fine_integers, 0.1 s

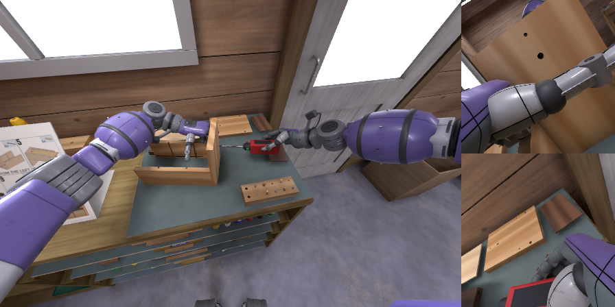R 565 -119 91, -9 89 -45, 91 -11 -40, 35, tips 4 20 123, 20 68 125, 4 72 125, -12 76 122. L 566 73 70, -1 -42 -91, 1 91 -42, 10, tips 123 -19 41, 21 -44 59, 6 -45 59, -11 -52 75. Base. Head 0 49. Camera 160 -1 500, 66 0 -75, 0 -100 0
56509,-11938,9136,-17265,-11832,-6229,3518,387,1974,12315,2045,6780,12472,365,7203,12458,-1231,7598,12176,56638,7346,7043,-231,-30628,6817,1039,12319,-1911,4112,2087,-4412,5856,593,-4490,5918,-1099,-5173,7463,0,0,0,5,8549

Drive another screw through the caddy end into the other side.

56495,-11136,9145,-17207,-11773,-6136,2012,1888,5793,11097,2035,4896,11830,383,5990,12097,-1193,7034,12092,56343,7071,5733,-308,-30669,6547,1065,12376,-1930,4129,2112,-4379,6007,583,-4502,6024,-1101,-5175,7471,-4,-7,1,-23,8519
